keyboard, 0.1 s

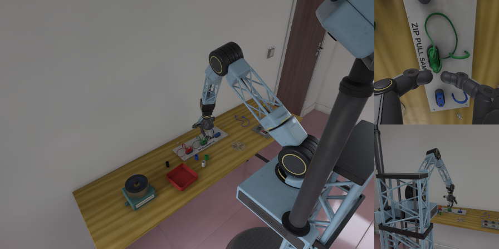R 84 985 1206, -3 100 6, -47 -6 88, 13, tips 0 -19 158, 30 124 157, 0 17 160, -30 125 157. Base. Camera 1051, -3 59 81, 100 5 0

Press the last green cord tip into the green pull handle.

-
